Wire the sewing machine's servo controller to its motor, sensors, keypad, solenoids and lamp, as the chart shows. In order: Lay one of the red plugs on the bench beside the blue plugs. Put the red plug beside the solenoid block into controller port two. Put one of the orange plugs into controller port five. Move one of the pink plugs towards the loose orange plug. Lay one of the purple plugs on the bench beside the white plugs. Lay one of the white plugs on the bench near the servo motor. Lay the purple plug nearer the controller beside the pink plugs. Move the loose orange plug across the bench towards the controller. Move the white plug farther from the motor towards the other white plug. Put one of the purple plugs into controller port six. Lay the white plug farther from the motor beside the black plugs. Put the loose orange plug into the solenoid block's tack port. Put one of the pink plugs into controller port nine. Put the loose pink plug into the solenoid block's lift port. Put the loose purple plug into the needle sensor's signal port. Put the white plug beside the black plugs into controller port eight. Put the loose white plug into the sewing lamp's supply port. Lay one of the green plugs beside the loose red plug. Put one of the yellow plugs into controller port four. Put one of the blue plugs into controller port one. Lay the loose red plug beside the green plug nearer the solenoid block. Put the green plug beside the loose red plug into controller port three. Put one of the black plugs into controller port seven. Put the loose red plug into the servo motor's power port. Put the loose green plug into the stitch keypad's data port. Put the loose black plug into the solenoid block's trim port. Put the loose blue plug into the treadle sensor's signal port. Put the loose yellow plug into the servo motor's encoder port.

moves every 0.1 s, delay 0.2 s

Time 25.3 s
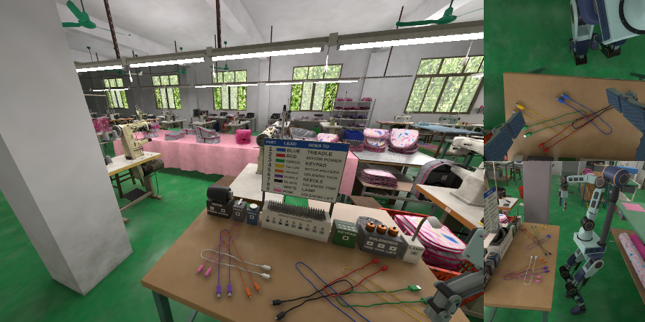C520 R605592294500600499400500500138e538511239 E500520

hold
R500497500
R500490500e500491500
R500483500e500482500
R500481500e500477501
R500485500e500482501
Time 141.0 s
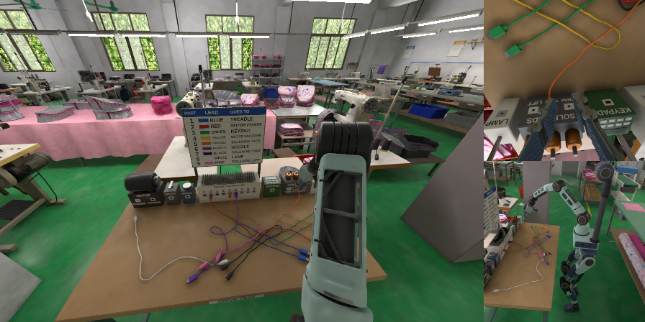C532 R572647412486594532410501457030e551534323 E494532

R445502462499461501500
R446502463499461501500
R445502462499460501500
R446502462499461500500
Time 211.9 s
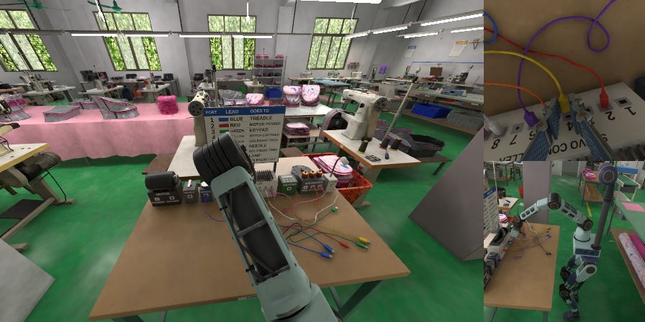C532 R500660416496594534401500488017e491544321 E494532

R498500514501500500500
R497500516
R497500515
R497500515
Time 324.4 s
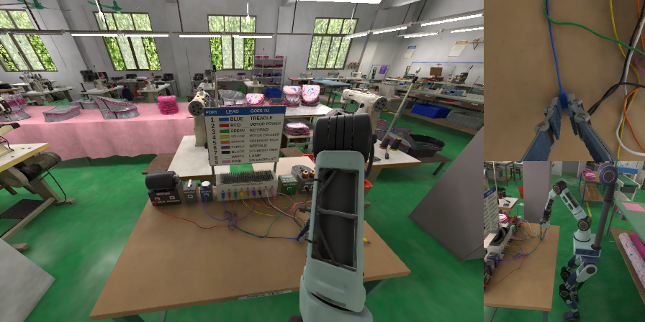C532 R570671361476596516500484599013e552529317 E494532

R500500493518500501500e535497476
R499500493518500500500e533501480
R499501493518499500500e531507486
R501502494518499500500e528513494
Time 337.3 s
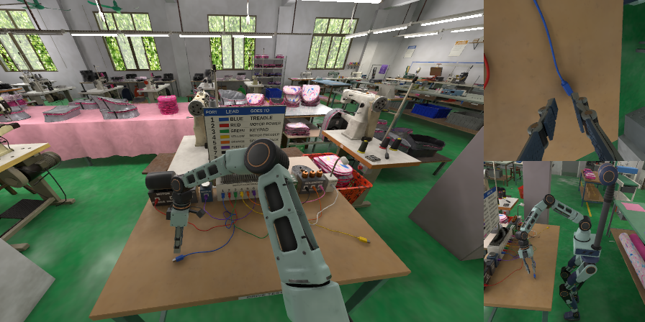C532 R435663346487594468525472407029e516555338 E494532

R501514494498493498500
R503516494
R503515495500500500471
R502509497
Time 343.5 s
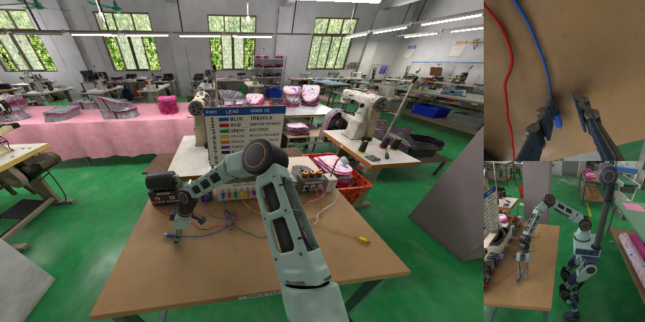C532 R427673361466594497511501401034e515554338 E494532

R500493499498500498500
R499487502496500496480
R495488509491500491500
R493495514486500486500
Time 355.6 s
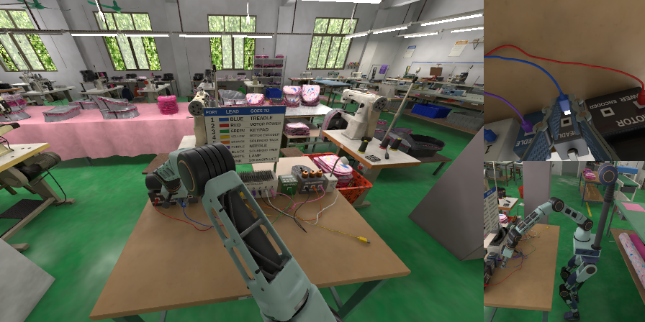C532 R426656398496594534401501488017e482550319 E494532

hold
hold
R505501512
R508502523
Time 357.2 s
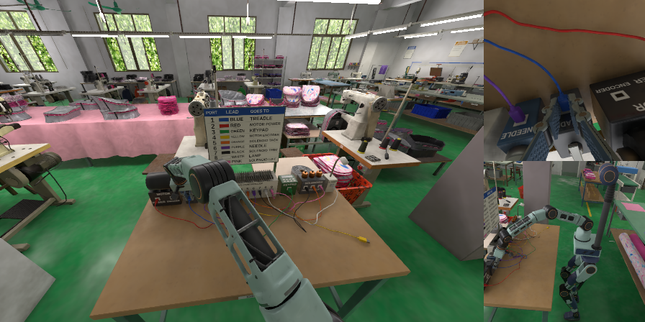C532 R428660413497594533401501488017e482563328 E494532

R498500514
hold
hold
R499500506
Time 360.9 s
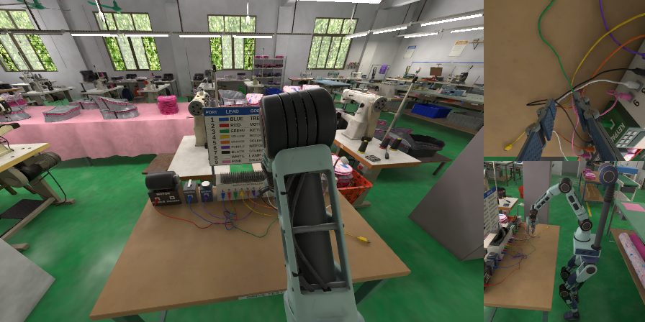C532 R551646384529594519446500584034e519520308 E494532

R565500489500517500500
R564501489500517500500
R565502489500518499500
R564503489500517499500
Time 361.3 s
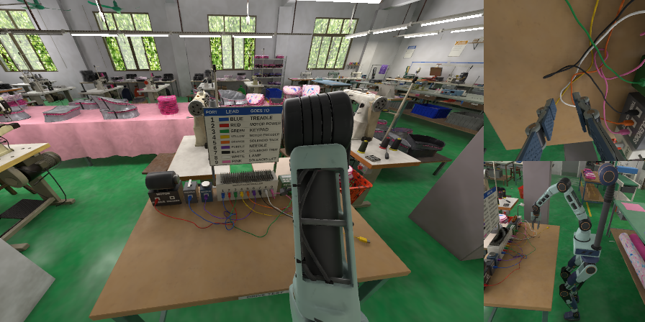C532 R583647378532594509472500596034e531523313 E494532

R565505489500517499500
R564506489500517500500
R564506488500517500500e535518513
R563506488501516499500
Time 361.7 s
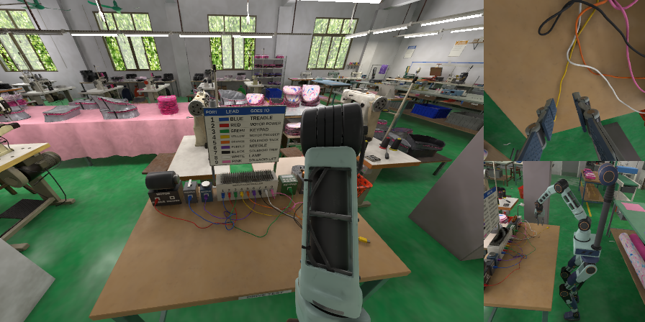C532 R607648374534594501495501600034e539527318 E494532

R565507488501516499500
R564508489500516499500
R563508490500517500500
R562507490501517500500
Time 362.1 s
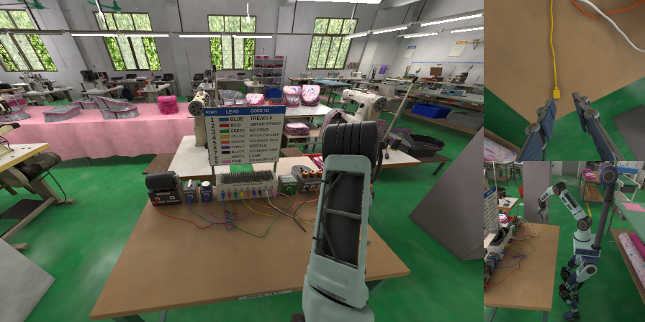C532 R635651369533594493520501598034e555537324 E494532

R554506490501514499500
R541504492500510499500
R524502496501506499500
R509501499
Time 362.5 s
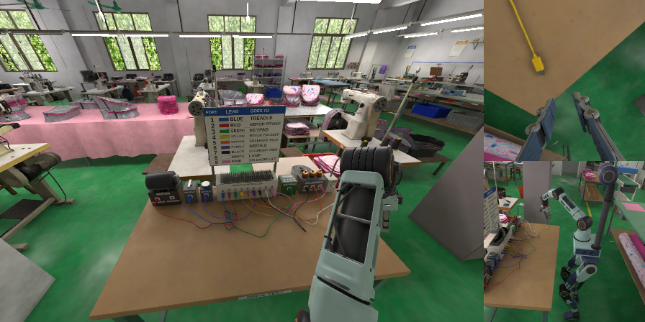C532 R661654364530594484544501590034e575555328 E494532

hold
hold
hold
hold
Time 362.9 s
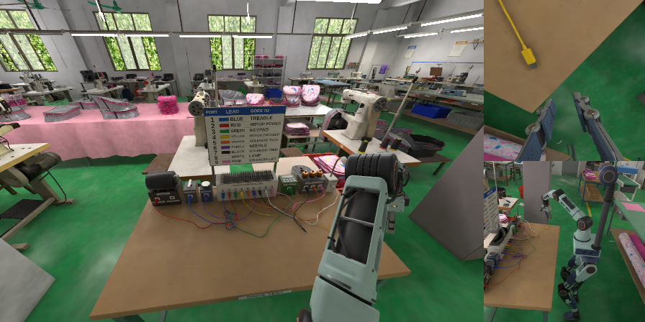C532 R664654364530594485545500589034e576556327 E494532

B500504500
B500511500
B500520500
B500526500
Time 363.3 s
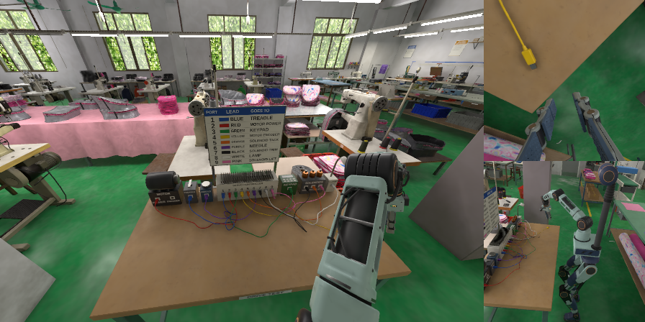C532 R663654364530594485545500589034e576556327 E494532

B500530501
B499531501
B499529500
B500525500
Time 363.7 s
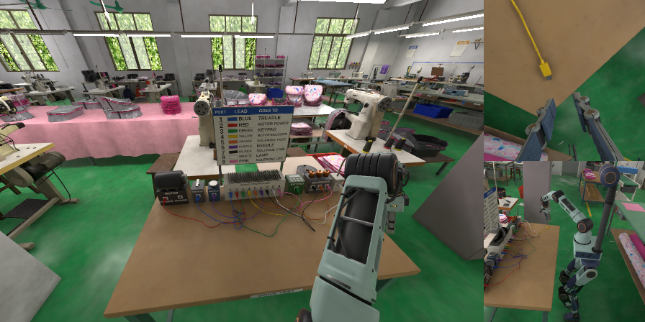C532 R664654364530594485545500589034e578556328 E494532

R501500500 B500518500
B500511500
hold
hold
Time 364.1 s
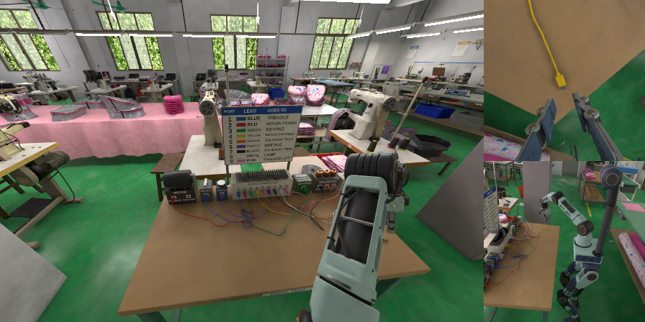C532 R664654364531594485545500589034e577556328 E494532

hold
hold
hold
R499511500500499500500
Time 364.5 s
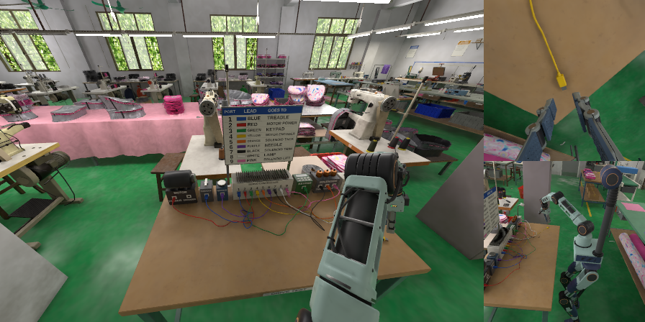C532 R664654364530594485545500589034e576556328 E494532

R499523500500498500500
R498531500500497500500
R498532500500497500500
R499526500
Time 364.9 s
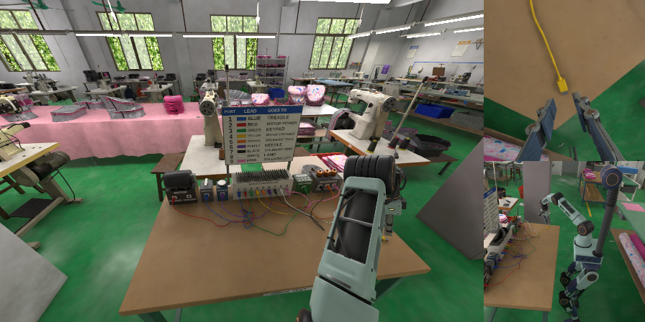C532 R663662364531594485543500590034e577559329 E494532

R500520500
R500516500
R500514500
R500508500
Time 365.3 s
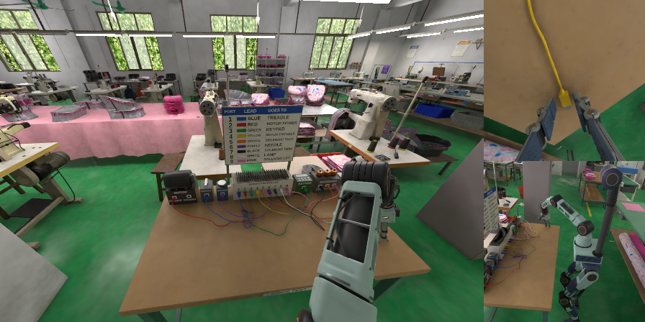C532 R663671364531594486542500591034e578564330 E494532

R500504500
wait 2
R500502500
R500500500500500500490
R500500500500500500490
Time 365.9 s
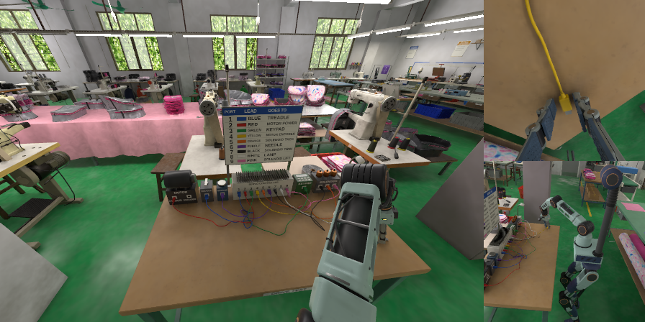C532 R663673364531594486542500591034e578565331 E494532

R500500500500500500466
hold
hold
hold
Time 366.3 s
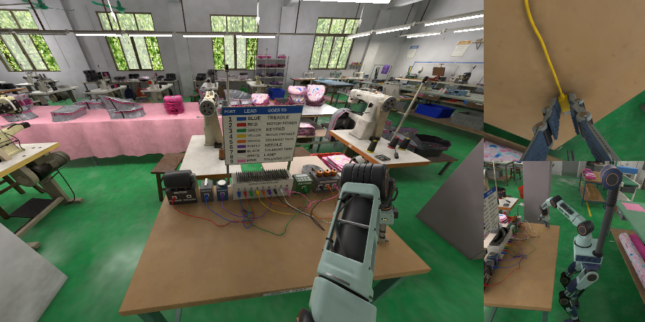C532 R663673364531594485542500591017e578565331 E494532

hold
hold
R495487499500498499500
R488477497500496499500
R471480492500491500500
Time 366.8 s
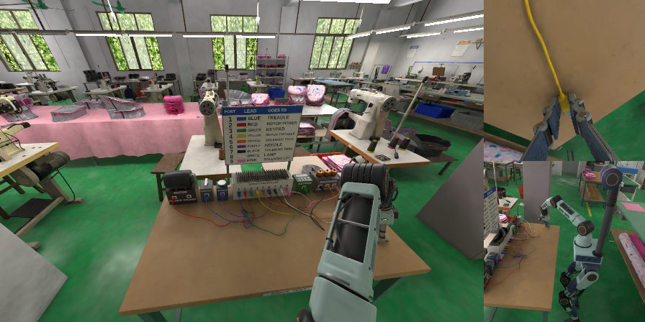C532 R663673364531594486541500591017e577563330 E494532

R457492486500486501500
R449497484500484500500
R446497484499483500500
R447498484498483501500
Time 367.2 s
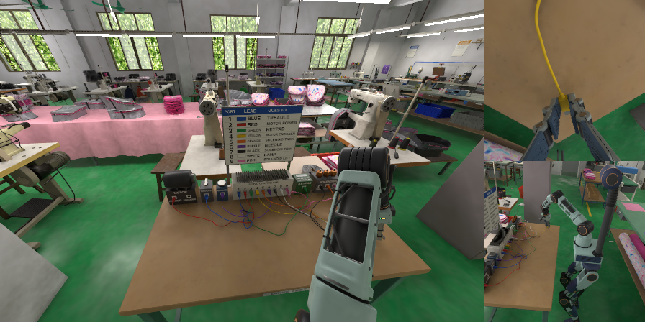C532 R652666361533594491529499596017e569550328 E494532

R448499485499484501500
R447499486499485501500
R447498489499485501500
R447499494499487501500
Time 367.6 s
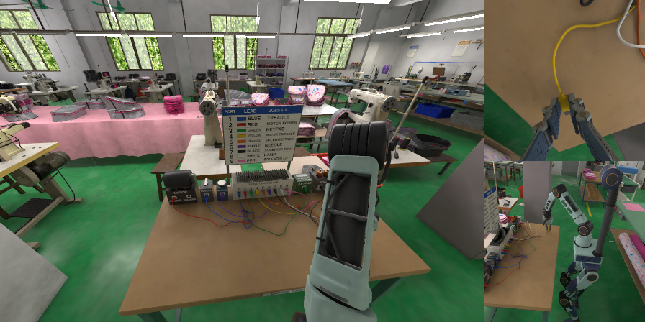C532 R629666354535594499504499600017e556535322 E494532

R446500499500488501500
R446500502499489500500
R446500504499490500500
R447500505500491500500
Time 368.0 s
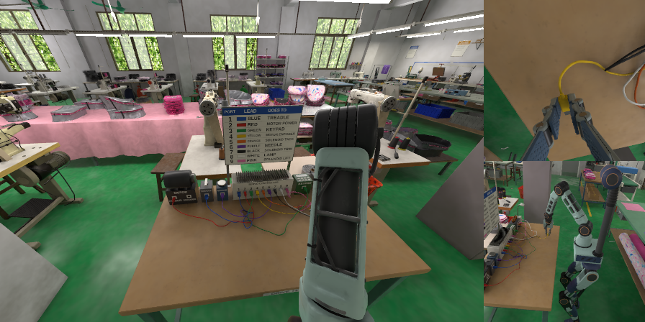C532 R605665351534594506483499599017e543527317 E494532

R446500504500491501500
R445500504500490501500
R446500504499490500500
R447500505499490500500
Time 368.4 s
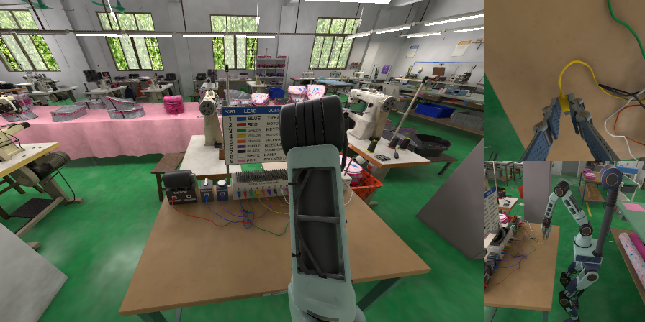C532 R579665353532594512467500594017e523523313 E494532

R445500505500490501500
R445500504500490501500
R446500504500490500500
R446499503500490500500e475499484
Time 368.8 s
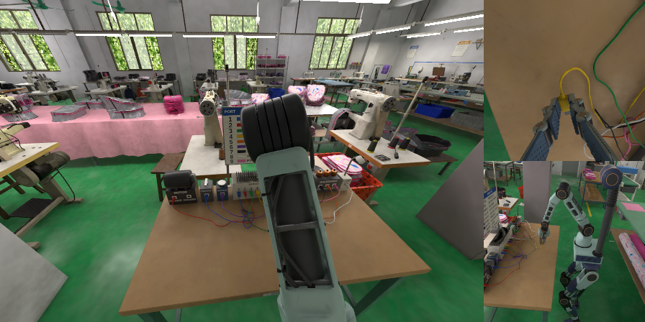C532 R555665355530594516453500588017e508523307 E494532

R446498501500490501500e479497481
R447495498500489501500e481496478
R447493495500488501500
R446491492500487500500
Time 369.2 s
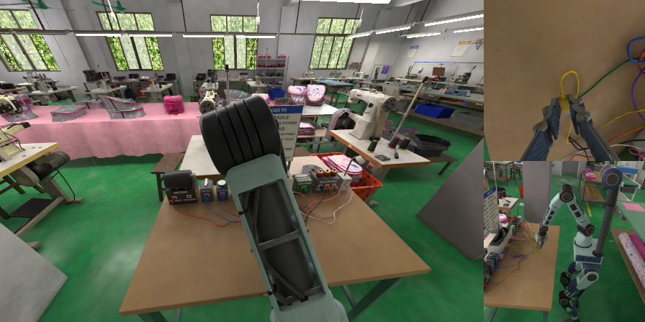C532 R535665356528594520442500581017e499523301 E494532

R447490490499487500500
R447489490499487501500
R448490491500487501500
R447490491500486501500
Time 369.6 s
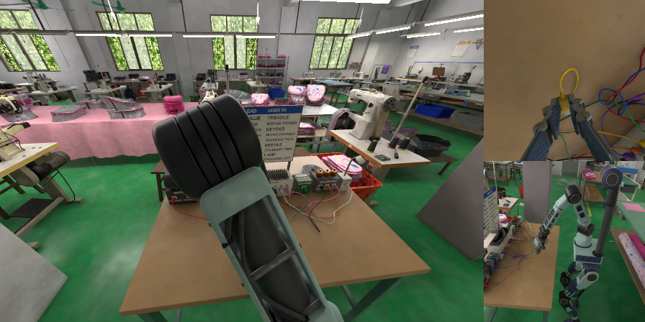C532 R509660352524594525426501567017e491520287 E494532

R447490490500487500500
R448490492500487500500
R448490496499486500500
R446491508499485501500
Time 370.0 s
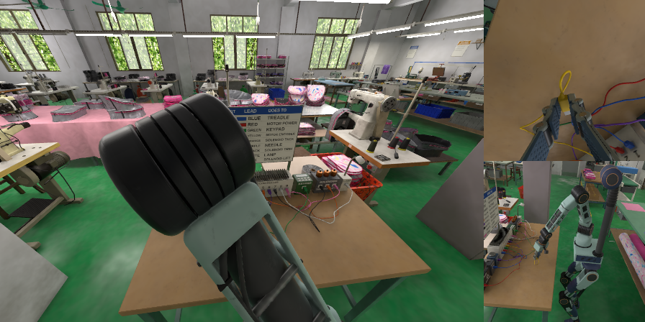C532 R489656348518594529415500553017e488519279 E494532

R447492520500485501500
R451493531500485501500
R453494537500484501500
R455495541500484501500
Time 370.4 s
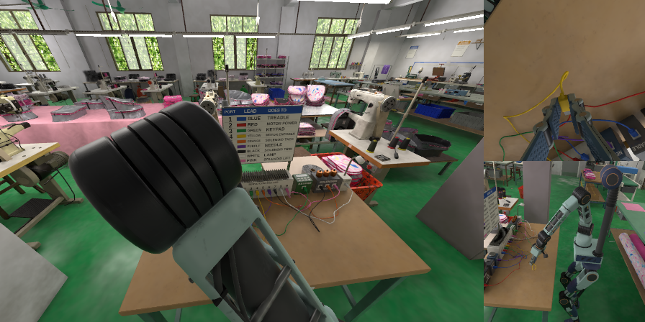C532 R466652351512594532406501534017e485520279 E494532

R455495541501485501500
R455494541501485501500
R456495541501485501500
R458499544500486501500
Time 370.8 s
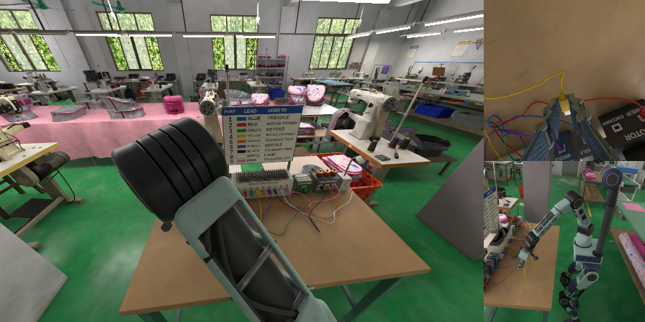C532 R446649368505594534401501511017e481527290 E494532

R463504546501488501500
R477513544501492502500
R489520539
R496522529
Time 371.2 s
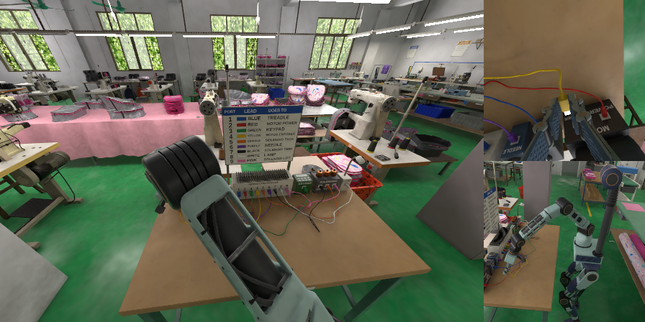C532 R426649389498594534401501490017e476543308 E494532

R498519520
R499511509
hold
hold
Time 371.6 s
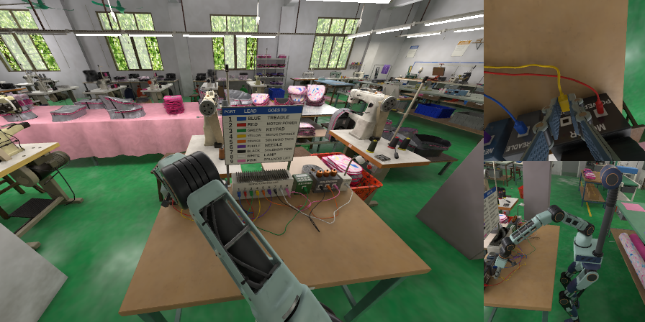C532 R424657400496594534401500488017e475552314 E494532

hold
R505501510
R509502520
R507504520
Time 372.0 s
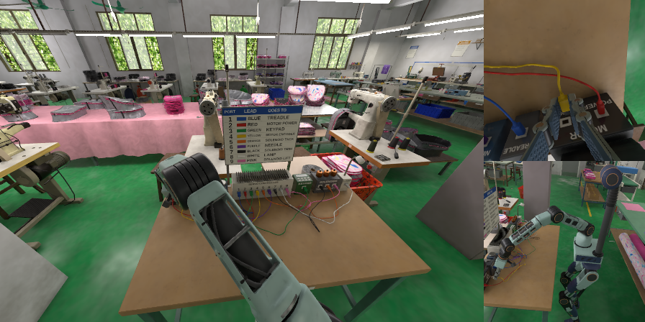C532 R424658400496594534401500488017e475552315 E494532

R502505514
R499504509
R499502508501500500500
R499501511
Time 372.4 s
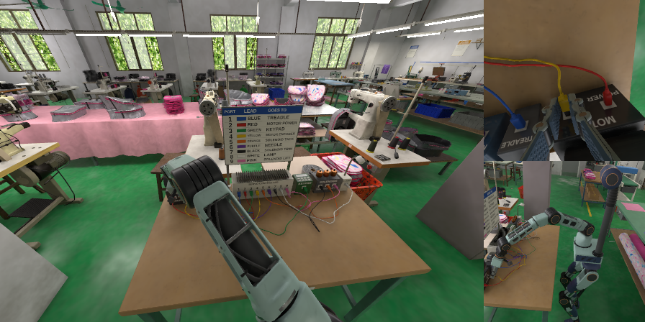C532 R427659408496594534401500488017e477557320 E494532

R498500514
R498499516
R498500515
R498500513
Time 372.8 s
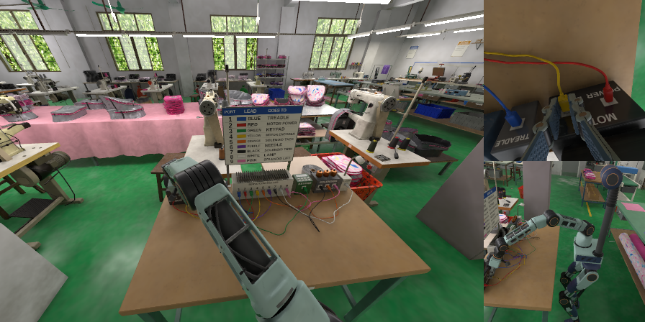C532 R426660411496594533401500488017e476561323 E494532

hold
hold
R499500504
R500500498
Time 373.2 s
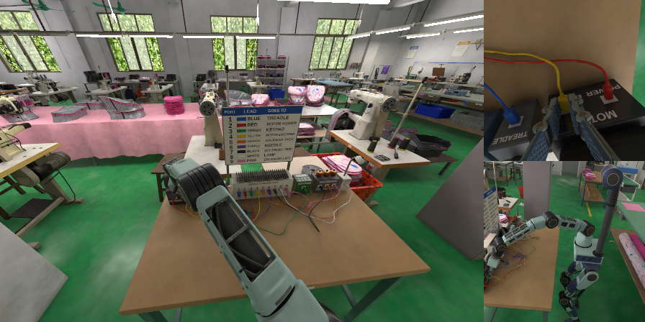C532 R426660413497594533401500488017e476564324 E494532

R500499497
R500499498
hold
hold
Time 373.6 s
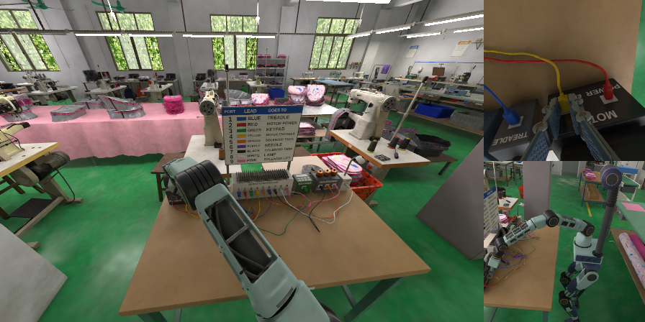C532 R426660412496594535401500488017e477561322 E494532

R500499498500500500510
R500499498500500500509
hold
hold
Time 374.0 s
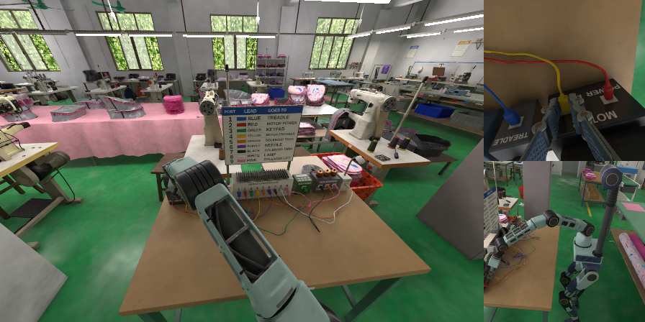C532 R426660412496594535401500488024e476561322 E494532

R500494496
R501483490
R503472484
R506466480499500499500
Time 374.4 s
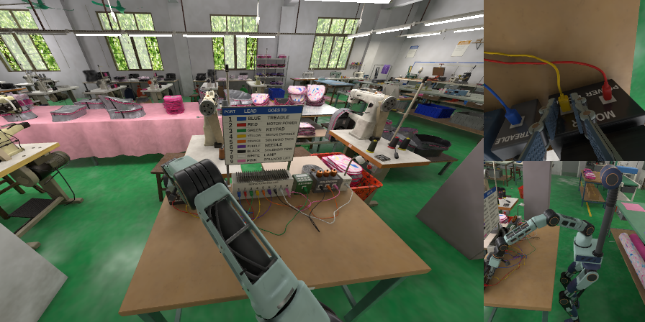C532 R426658410496594535401500488026e477560321 E494532

R515467477498500499540
R529474477497500499540
R544480477496500500540
R553485478495500499540
